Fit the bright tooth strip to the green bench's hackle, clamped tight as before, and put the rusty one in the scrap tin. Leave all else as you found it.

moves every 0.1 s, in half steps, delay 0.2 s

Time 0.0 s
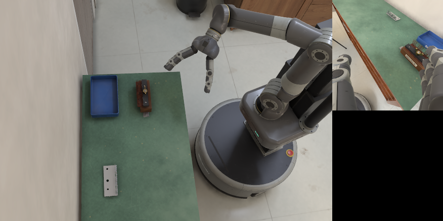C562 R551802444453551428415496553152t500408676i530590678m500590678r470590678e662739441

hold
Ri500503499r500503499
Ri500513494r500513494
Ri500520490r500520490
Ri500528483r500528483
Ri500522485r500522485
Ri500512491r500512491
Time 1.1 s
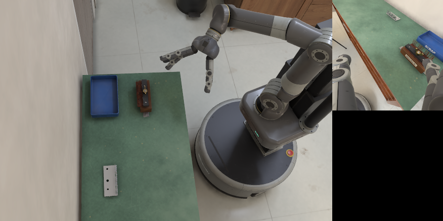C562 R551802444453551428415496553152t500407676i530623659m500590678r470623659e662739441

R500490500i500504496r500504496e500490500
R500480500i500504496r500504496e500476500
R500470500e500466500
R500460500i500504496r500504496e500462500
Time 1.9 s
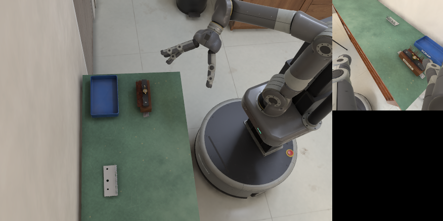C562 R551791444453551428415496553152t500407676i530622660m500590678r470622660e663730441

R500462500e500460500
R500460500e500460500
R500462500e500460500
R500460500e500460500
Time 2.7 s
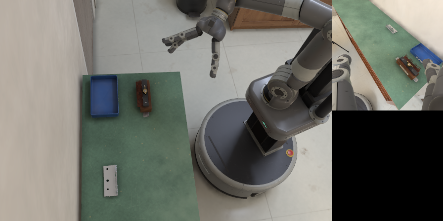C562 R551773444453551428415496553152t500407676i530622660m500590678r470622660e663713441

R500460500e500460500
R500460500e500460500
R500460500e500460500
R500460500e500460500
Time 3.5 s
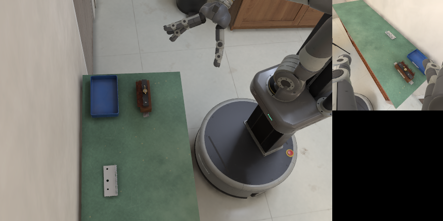C562 R551755444453551428415496553152t500407676i530622660m500590678r470622660e663695441

R500478500e496466502
hold
hold
hold
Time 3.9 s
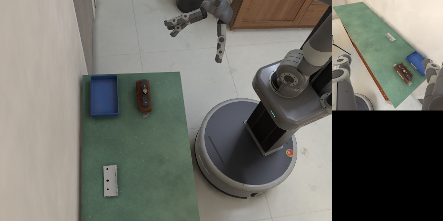C562 R551749444453551428415496553152t500407676i530622660m500590678r470622660e662686441

hold
hold
R498510514506504490500t500502500i500503497m500499500r500503497
R496526531513510482500t500510500m500490500
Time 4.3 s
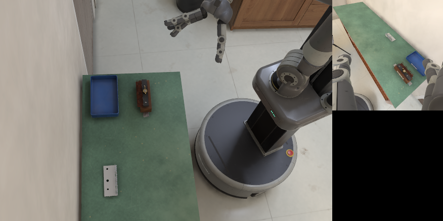C562 R551749444453551428415496553152t500407676i530622660m500590678r470622660e662686441

R491544549520516474500t500512500m500488500
R491556561527520468500t500511499m500489499
R490562564530522467500t500509499m500490499
R489562566532524470500t500507500m500489500
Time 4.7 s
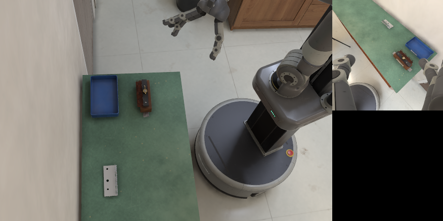C562 R550757453456566439420503560138t500418677i530621660m500579679r470621660e660686442

R489562566533524476500t500506500m500488500
R491564565535524480500t500506500m500488500
R491564565535522485500t500507500m500488500
R490564564534522487500t500508500m500488500
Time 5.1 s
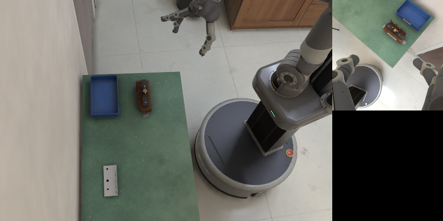C562 R548771468464586464433503574117t500426676i530621660m500566678r470621660e655686444

R491566565534520492500t500508499m500488500
R492566564532518497500t500509500m500488500
R492566564532516502500t500509500m500488500
R492566564532514506500t500510500m500488500
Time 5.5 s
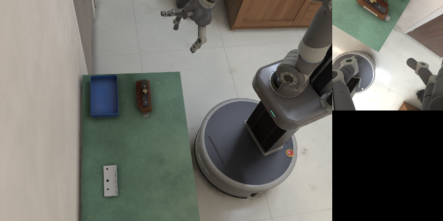C562 R546786483468594491445489583094t500434676i530621660m500551678r470621660e651686447

R492568564530512510500t500510500m500495500
R494566564526510511500t500510500m500495500
R496554554519506511500t500509500
R497540538513502509500t500511500
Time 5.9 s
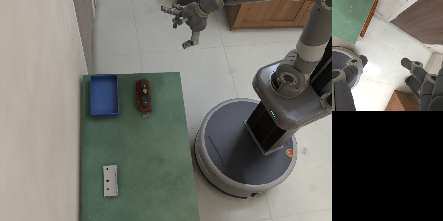C562 R544801498464592515455469584072t500445676i530621660m500540678r470621660e646686451

R500520518t500512500
R502506504504500503500t500506499i500502498m500489498r500502498
Rt500502500i500504496m500499500r500504496
Rt500506499i500504497m500494499r500504497
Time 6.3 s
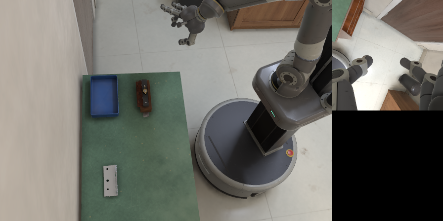C562 R543808505459589522458460581058t500457676i530621660m500538678r470621660e641687454

Rt500503500i500505496m500505501r500505496 B500500501
Rt500502500 B503500509
B509500524
B516501540
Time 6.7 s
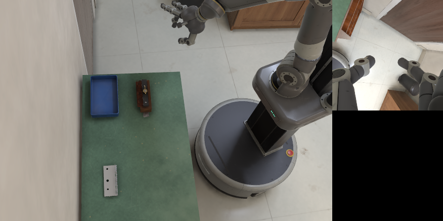C562 R543808505459588523458459581050t500461676i530624658m500534678r470624658e642687454

B521501553
R498500496i500502498r500502498 B524501561
B526502566
B526502568
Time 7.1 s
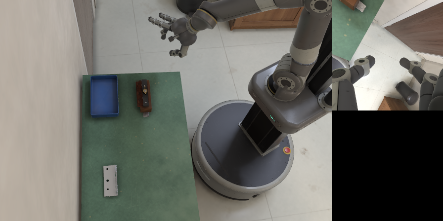C562 R530808484456588517448459575053t500460676i530623658m500537678r470623658e636687448

B524501562
B521501552
B516501541
R501500502 B510500526
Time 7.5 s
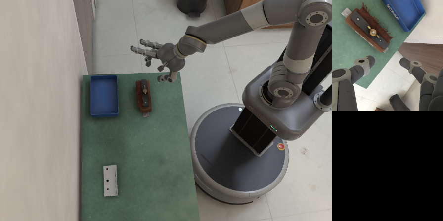C562 R517808450454588509434459563054t500460676i530623659m500537678r470623659e628687436

hold
R501500506
hold
hold
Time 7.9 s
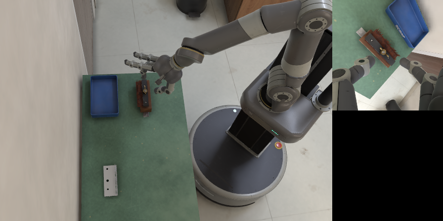C562 R514808439453588506430459558054t500460676i530623659m500537678r470623659e625687430

hold
hold
R505508502504486498500
R510516506510470497500
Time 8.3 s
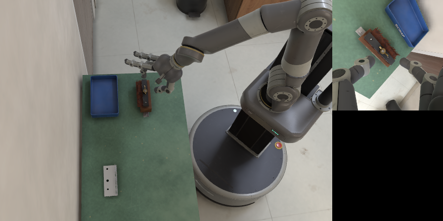C562 R515808440453588505430459559054t500460676i530623659m500537678r470623659e625687431

R513520509513460498500
R517522507514454497500
R518524509514452497500
R518526509514452497500
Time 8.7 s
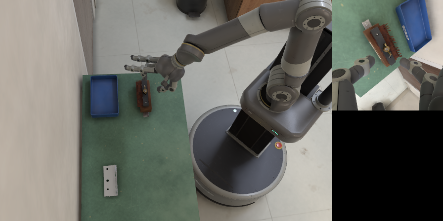C562 R517811441454589501418457537054t500460676i530623659m500537678r470623659e625687432

R516526510515452499500
R515528508513452500500
R517532507512454501500
R512536505507472501500
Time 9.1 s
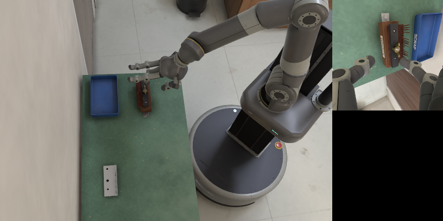C562 R521817443456590495410456500054t500460676i530623659m500537678r470623659e623687434

R504532503
R496520506502498499500
R492506511
R486498512
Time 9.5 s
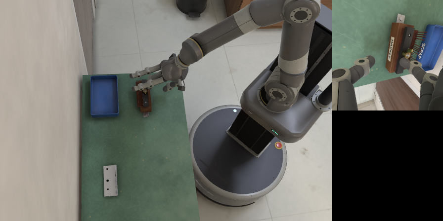C562 R523824444457590491412456483054t500460676i530623659m500537678r470623659e618689439

R479498511
R473500505
R470500495
R475500486m500504501
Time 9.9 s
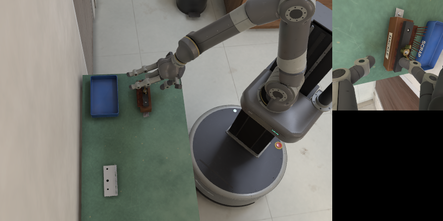C562 R519824446457590491412456482052t500460676i530623659m500535678r470623659e616690441

R478500480m500505501
R486500473m500506501
R496500471m500506501
R507500470
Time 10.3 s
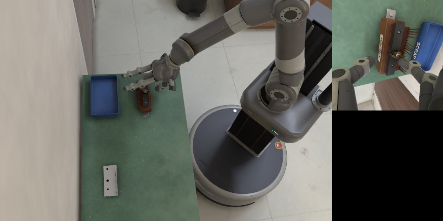C562 R514824443457590491412456482051t500460676i530623659m500535678r470623659e612691441

R515500472m500504500
R522500477
R526500485m500499499
R529500494m500496499
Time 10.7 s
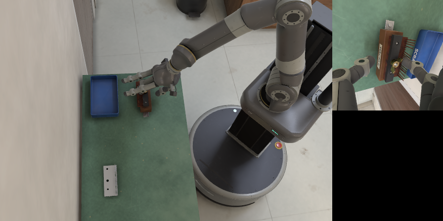C562 R515824437457590492412456482059t500460676i530623659m500542679r470623659e612690438

R530500505m500494499
R527500513m500493499
R522500520m500492499
R513500525m500491499
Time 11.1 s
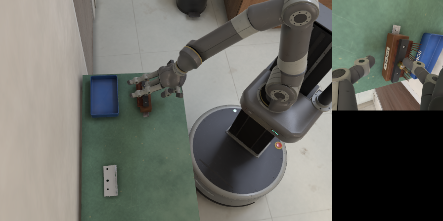C562 R521824437457590492412456482060t500460676i530623659m500544678r470623659e617689437

R504500529m500491499
R495500530m500493499
R488500529m500495500
R480498522m500498500
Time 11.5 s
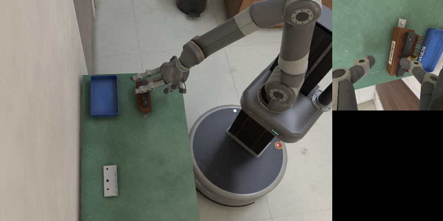C562 R524824442457590491412456482052t500460676i530623659m500536677r470623659e619689438

R474498515m500501501
R471500506m500504501
R471500497m500506501
R475500486m500507501
